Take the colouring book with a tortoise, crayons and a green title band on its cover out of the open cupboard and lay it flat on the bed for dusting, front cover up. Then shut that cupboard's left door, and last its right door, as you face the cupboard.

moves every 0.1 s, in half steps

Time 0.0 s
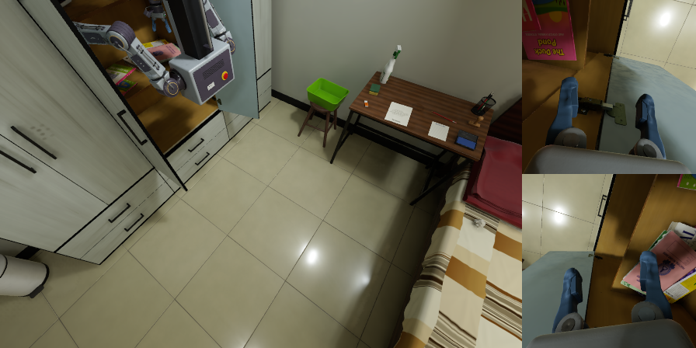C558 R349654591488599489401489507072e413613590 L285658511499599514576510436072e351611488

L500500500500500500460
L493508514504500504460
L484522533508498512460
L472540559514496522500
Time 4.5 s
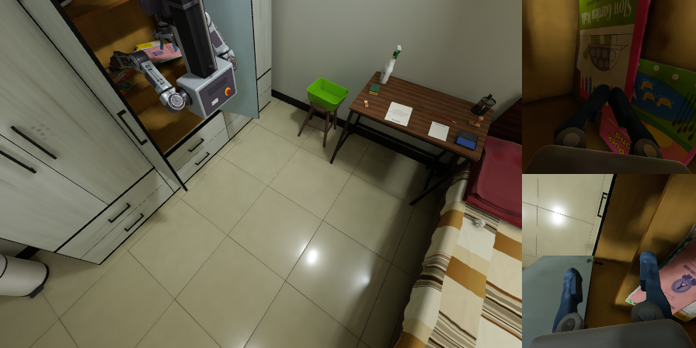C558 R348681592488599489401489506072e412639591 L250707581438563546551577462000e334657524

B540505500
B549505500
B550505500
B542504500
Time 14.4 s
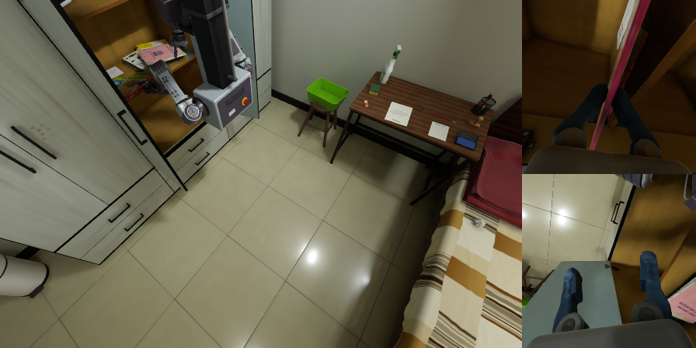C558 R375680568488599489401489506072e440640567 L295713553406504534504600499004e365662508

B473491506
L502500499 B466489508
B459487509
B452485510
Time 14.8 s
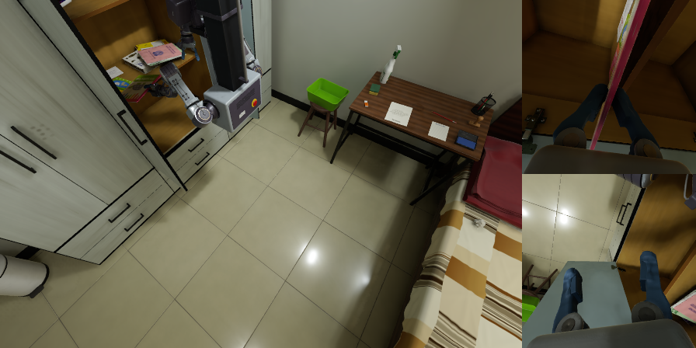C558 R390681561488599489401489504072e453640562 L310713544405504532503600499004e379663501

B447483512
B442481513
B438480513
B435479514
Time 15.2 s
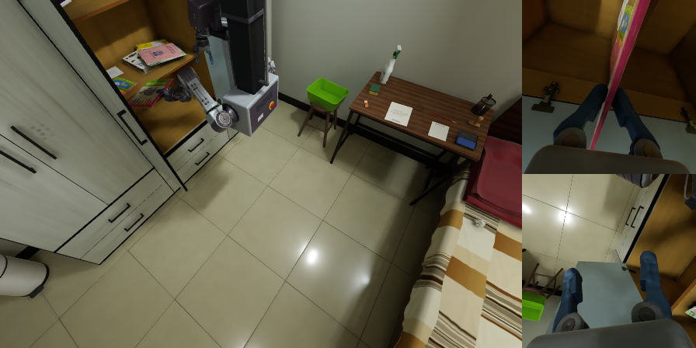C558 R410681552489599488401489501072e475640555 L331713532404504529504600499004e403662491

B434478515
B432478515
B432478515
B432478515
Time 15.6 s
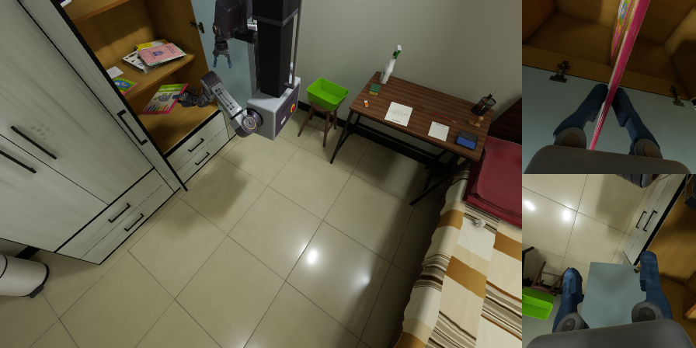C558 R441681540490599488401489496072e502640547 L363713516403504524504600499004e433662480

B434478515
B436479514
B440481513
B444483512
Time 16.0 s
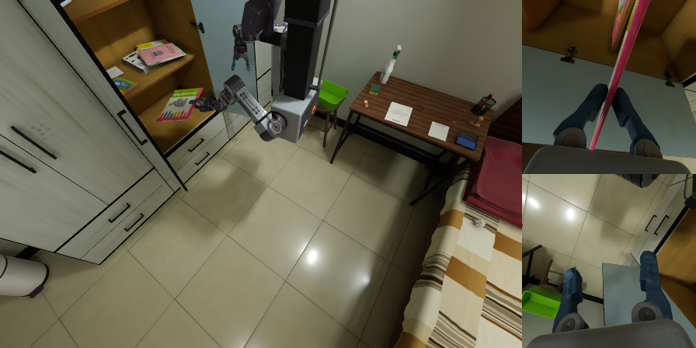C558 R467681531490599487401489491072e527640540 L390713504402504520504600500004e462662471

B450484511
B455485510
B461487508
B468490507
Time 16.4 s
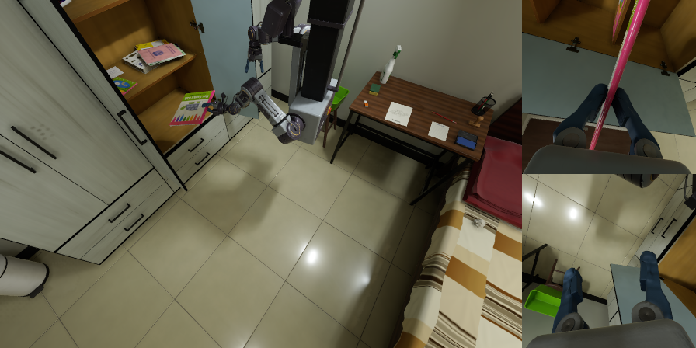C558 R484681526490599487401489489072e546640536 L408713497402504517504600500004e483662465

B476493505
B484495504
B492498502
B498499502
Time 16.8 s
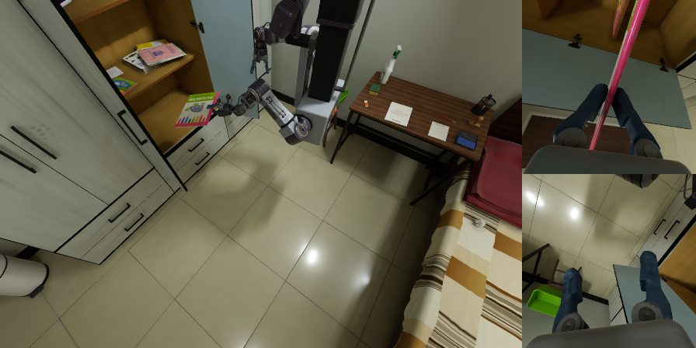C558 R490681524490599487401489488072e553640535 L414713494401504516504600500004e491663463

B501500505
B501501511
B500502517
B500502523
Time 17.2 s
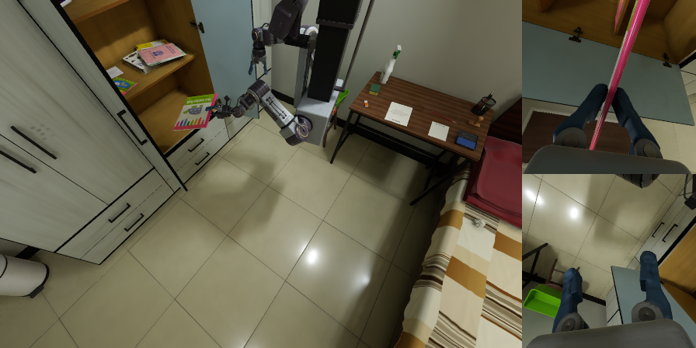C558 R487681521491599487402489484072e551640534 L413713488401504512504600500004e490663460

B500502529
B501502534
B501502539
B501503544
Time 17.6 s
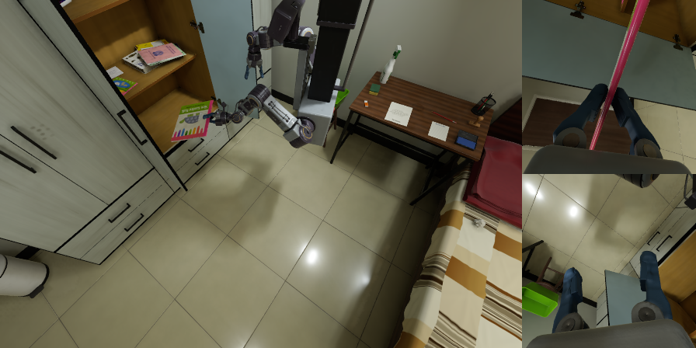C558 R482681511492599486404489474072e544640532 L411713471400504502504600500004e491662452

B501503549
B501504554
B501504558
B501504562
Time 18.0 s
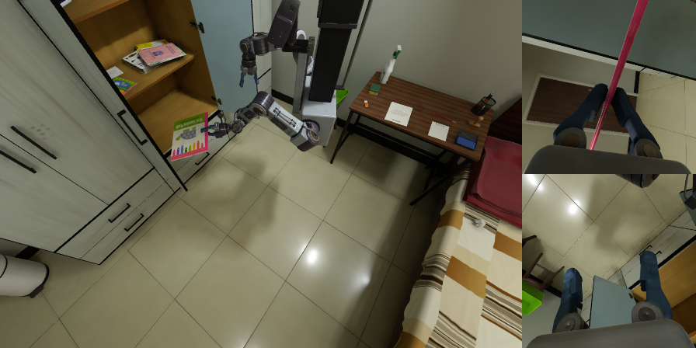C558 R476681496495599485410489458072e534640526 L413713444401504485504600501004e495662439

B501504566
B501505570
B502505573
B502505576
